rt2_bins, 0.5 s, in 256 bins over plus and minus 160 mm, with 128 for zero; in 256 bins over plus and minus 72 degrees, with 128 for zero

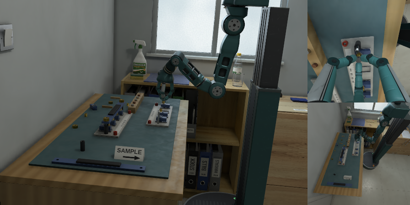R 410 -38 931, 3 -2 -100, -81 59 -4, 12, tips 0 -15 152, 12 7 152, -12 7 152. Base. Camera 302 1755 1409, 9 -96 -27, -99 -10 5

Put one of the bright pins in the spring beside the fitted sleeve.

0 129 128 136 128 128 128 220 128 124 129 132 130 128 124 130 128 128 128 128
